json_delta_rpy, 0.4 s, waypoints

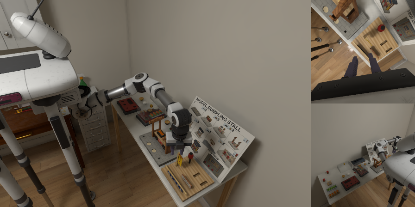R 554 -460 189, 4 6 -100, 86 -51 1, 32. Base. Camera 156 -895 862, 44 70 -56, 85 -53 1

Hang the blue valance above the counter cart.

{"arm": {"position": {"x": -22.9, "y": -62.2, "z": -115.0}, "rotation": {"roll": -4.0, "pitch": 2.4, "yaw": 28.0}}}
